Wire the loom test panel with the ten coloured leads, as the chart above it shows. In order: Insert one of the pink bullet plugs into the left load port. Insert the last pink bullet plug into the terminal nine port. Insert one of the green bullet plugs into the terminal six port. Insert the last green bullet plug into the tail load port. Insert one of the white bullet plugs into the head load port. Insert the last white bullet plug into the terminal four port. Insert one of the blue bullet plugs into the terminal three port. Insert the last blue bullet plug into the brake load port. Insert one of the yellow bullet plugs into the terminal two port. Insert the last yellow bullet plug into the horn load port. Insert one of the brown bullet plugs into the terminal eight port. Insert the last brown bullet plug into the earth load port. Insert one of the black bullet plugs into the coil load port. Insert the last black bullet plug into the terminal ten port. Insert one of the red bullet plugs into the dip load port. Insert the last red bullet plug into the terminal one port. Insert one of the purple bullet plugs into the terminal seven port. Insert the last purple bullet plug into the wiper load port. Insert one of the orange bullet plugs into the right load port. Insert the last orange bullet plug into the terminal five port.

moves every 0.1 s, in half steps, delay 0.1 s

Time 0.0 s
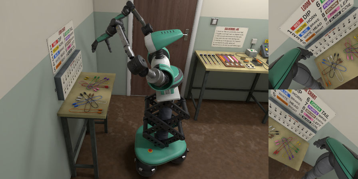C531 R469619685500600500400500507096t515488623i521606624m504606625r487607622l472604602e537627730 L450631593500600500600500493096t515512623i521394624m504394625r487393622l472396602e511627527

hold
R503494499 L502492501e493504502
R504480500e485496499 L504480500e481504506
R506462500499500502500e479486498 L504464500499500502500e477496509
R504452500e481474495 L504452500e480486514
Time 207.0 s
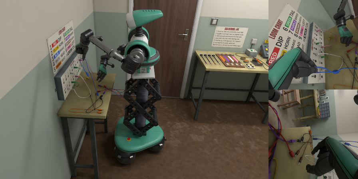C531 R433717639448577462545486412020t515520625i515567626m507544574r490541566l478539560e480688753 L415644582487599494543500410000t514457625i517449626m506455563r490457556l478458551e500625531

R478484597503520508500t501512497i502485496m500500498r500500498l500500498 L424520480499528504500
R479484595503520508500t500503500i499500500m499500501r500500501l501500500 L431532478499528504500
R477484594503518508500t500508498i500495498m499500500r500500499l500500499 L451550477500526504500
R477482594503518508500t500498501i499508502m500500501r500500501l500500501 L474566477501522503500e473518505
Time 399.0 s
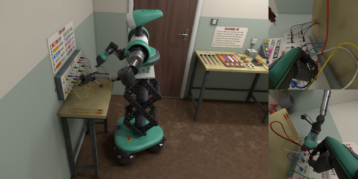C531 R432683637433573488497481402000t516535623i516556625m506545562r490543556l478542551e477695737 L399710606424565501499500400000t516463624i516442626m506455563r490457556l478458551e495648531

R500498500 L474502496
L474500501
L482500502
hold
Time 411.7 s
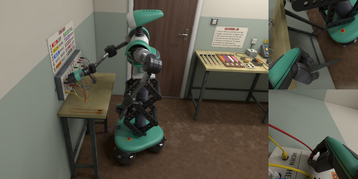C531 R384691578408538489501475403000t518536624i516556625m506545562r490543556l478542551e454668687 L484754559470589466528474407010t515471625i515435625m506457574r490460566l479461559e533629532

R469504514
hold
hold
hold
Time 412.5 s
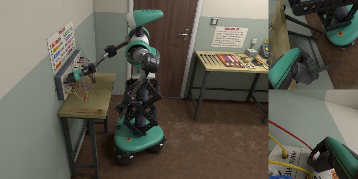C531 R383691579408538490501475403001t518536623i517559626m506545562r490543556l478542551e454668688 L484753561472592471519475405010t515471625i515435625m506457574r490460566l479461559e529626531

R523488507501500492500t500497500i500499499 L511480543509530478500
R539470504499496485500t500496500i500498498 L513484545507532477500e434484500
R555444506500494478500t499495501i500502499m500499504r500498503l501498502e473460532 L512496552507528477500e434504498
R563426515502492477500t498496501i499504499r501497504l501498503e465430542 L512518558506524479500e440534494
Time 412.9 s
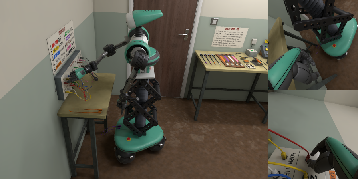C531 R388688580411545489500475403005t518533623i516560625m506545562r490543556l478542551e452667691 L487750571483597481494480402010t515471625i515435625m506457574r490460566l479461559e514621531

R553432546506488479500t497497501i499504500m500499508r500498506l501498506e463424569 L508550559506508485500
R536450580509486482500m500500504e470436596 L502580552506492496500
R524462599511486483500e481446611 L497596546505480504500
R521466607510486485500m500500502r500500502l500500502e492446610 L498596540503476508500
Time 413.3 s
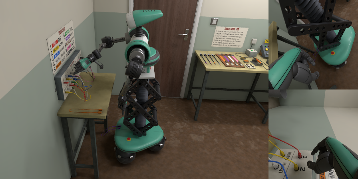C531 R399675592420557483505479402010t516529624i515565625m507544569r490540562l479539557e445654705 L489763583490599486491485402010t515471625i515435625m506457574r490460566l479461559e506635529

R519472608509486486500m500501503r500500502l500500502e504456608 L499582532503478510500
R515478606511484487500m500500502e513460606 L500564523503482508500
R513480608513484488500m500500502r500500502 L498548516502486505500
R513480608513486488500m500500502 L498534510500490504500
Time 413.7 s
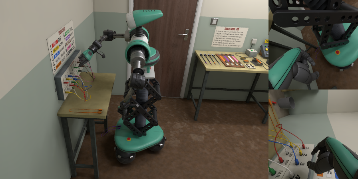C531 R403670614428566480515486402010t515529624i515565625m507544571r490541564l478539559e445644729 L489779590487598487507487401010t515471625i515435625m506457574r490460566l479461559e511656530

R513480608511488487500 L499516504
R513482608511488489500m500500502
R514484608511490489500l500500501 L498500499
R514484608511490487500 L500500500
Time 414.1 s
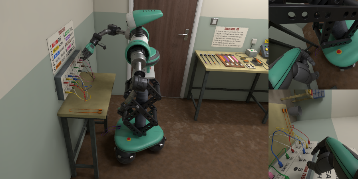C531 R406667637435573479523493403010t515529624i515565625m507544574r490540566l478539559e453636749 L488783590486598486510488401010t515471625i515435625m506457574r490460566l479461559e515661532

R513486608511490487500
R513488608511492489500l501500500e557498563
R514490608511492489500e561498560
R516490609511492489500
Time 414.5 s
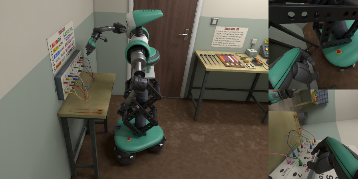C531 R410664660443580480529498404010t515529624i515565625m507544574r490540566l479539560e465636764 L488783590486598486510488401010t515471625i515435625m506457574r490460566l479461559e515661532

R517494607511494487500
R515494606509494486500
R514494608509494488500
R516494609509496488500
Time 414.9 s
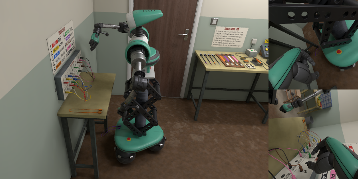C531 R414663683451585483535501406010t515529624i515565625m507544574r490540566l479539560e478637774 L488783590486598486510488401010t515471625i515435625m506457574r490460566l479461559e515661532

R516496609511496489500e556494528
R516496609511496489500
R516494609511496487500
R517496607509496486500
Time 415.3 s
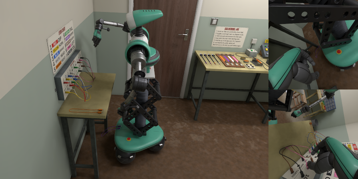C531 R418662706458590487538504408010t515529624i515565625m507544574r490540566l479539560e490636780 L488783590486598486510488401010t515471625i515435625m506457574r490460566l479461559e515661532

R517496607509496488500
R515496606511496489500
R514496591510498491500
R511498573507498492500
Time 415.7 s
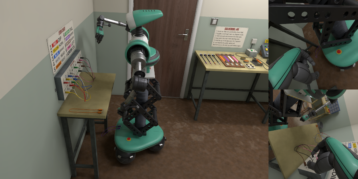C531 R422661728466593491542507409010t515529624i515565625m507544574r490540566l479539560e498637783 L488783590486598486510487401010t515471625i515435625m506457574r490460566l479461559e515661532

R507500554507498494500
R505500538506500496500
R503500520503500497500
hold
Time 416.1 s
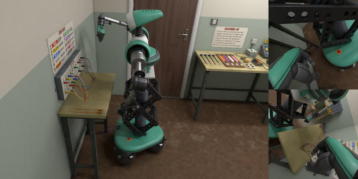C531 R424661739469595494543508410010t515529624i515565625m507544574r490540566l479539560e501637784 L488783590486598486510487401010t515471625i515435625m506457574r490460566l479461559e515661532

hold
hold
R498502499 L500502500
R498510499e496512500 L500512500e497512501
R500524500e496532500 L502524501e494522500
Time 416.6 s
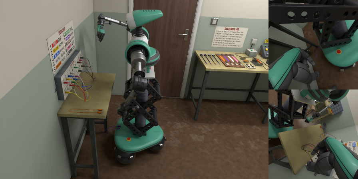C531 R424661739469595494543508410010t515529624i515565625m507544574r490540566l479539560e500637784 L488783590486598486510487401010t515471625i515435625m506457574r490460566l479461559e515661532

R500538500501500498500e493546502 L502534501e492534499
R497546501e493554502 L500542500e492542499
R497552501e495558502 L500554500e491550501
R498552499e497554503 L498552499501500498500e491548501
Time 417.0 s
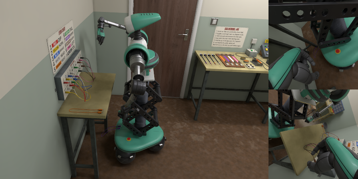C531 R423670739470595494543508410010t515529624i515565625m507544574r490540566l479539560e499645784 L489792591486598486510488401010t515471625i515435625m506457574r490460566l479461559e513668532

R500548500e497550503 L500546500e491546501
R500544500e497550503 L502542501e494542500
R500542500e497548503 L500542500e494542500
R500542500e497546503 L498542499e494542500
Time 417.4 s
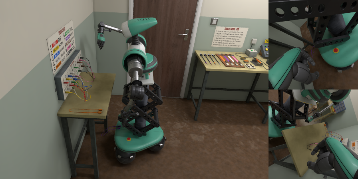C531 R423681739470595494543508410010t515529624i515565625m507544574r490540566l479539560e499657784 L489802591487598486510488401010t515471625i515435625m506457574r490460566l479461559e512679532

R500542500e497546503 L500544500e494542500
R500538500e495544502 L500540500e496540500
R500538500e497540503 L500538500e496538500
R500536500e497538503 L502536501e496536499
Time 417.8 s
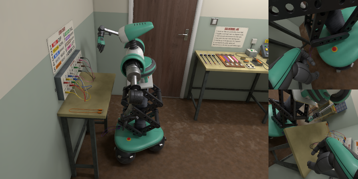C531 R423690739470595494543508410010t515529624i515565625m507544574r490540566l479539560e498667785 L489811591487598486510488401010t515471625i515435625m506457574r490460566l479461559e510688532

R500538500e497540503 L499538502e496540499
R500544500e497544501 L497544501e496544500
R503544499e499544502 L497546501e496546500
R503540499e499542502 L497542501e496544500
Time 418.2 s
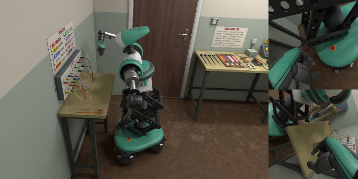C531 R423699739470595494543508410010t515529624i515565625m507544574r490540566l479539560e498676786 L489820591488598486510487401010t515471625i515435625m506457574r490460566l479461559e509696532

R503534499e499540502 L497536501e496538499
R502524501e497538501 L497528501499500502500e499530497
R502512501e501524498 L497516501
R503502499500500500500 L498506499501500503500
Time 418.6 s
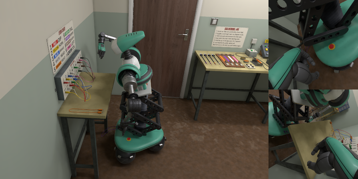C531 R423706739470595494543508410010t515529624i515565625m507544574r490540566l479539560e498684786 L489827591487598486510487401010t515471625i515435625m506457574r490460566l479461559e508705531

hold
hold
hold
hold
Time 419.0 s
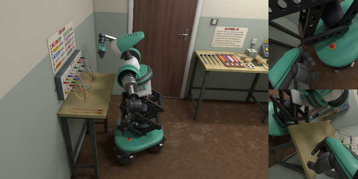C531 R424705739470595494543508410010t515529624i515565625m507544574r490540566l479539560e498685786 L488827591486598487511488401010t515471625i515435625m506457574r490460566l479461559e509705531

R500506500 L500502500
R498518499e500508500 L503514499499500497500e494514500
R497536501501500498500e500520500 L506532500e491530501
R496554500e505520498 L504548501e493546502
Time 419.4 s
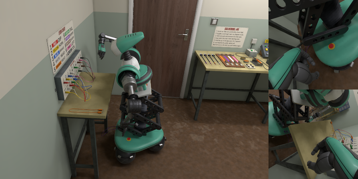C531 R424708739470595494543508410010t515529624i515565625m507544574r490540566l479539560e498685786 L489830590487598486510487401010t515471625i515435625m506457574r490460566l479461559e508706531

R496554500e508522497 L501552503e495550502
R498548499e503530497 L501548503e495546502
R500530500e503528497 L497534501e497534501
R503530499e503528497 L500532500e499532502
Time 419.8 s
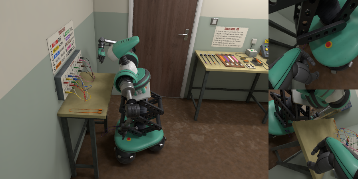C531 R423719739471595494543508410010t515529624i515565625m507544574r490540566l479539560e499691785 L489840591487598486510487401010t515471625i515435625m506457574r490460566l479461559e507716532

R504530500e503532497 L498532499e501532503
R504516500499500502500e501536496 L494520500501500503500e504522501
R504502501e499528497 L496506500e504508501
R502496501
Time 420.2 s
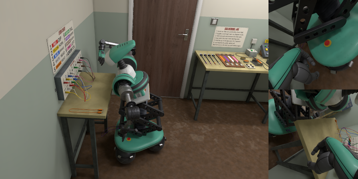C531 R424724739470595494543508410010t515529624i515565625m507544574r490540566l479539560e500697785 L489845590487598486511488401010t515471625i515435625m506457574r490460566l479461559e507722532

R502496501
hold
hold
L493498502494506500500t500503500i500497500
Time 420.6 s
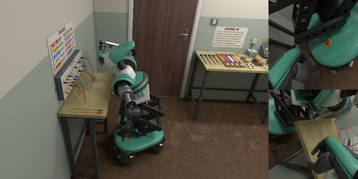C531 R424723739469595494543508410010t515529624i515565625m507544574r490540566l479539560e500699784 L488845591486598486511488401010t515471625i515435625m506457574r490460566l479461559e507722532

L486494503487514501500
L478492507482522502500
L474490507480526503500
L468490505477528504500
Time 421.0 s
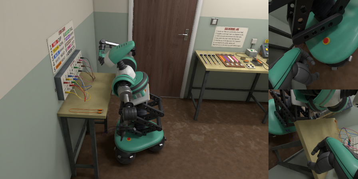C531 R424723739470595494543508410010t515529624i515565625m507544574r490540566l479539560e500699784 L484844591483596478499478402014t515474625i515433625m506457574r490460566l479461559e502723531

L469490503475528503500
L470490506477528504500
L468492511476528506500
L461496519476528506500
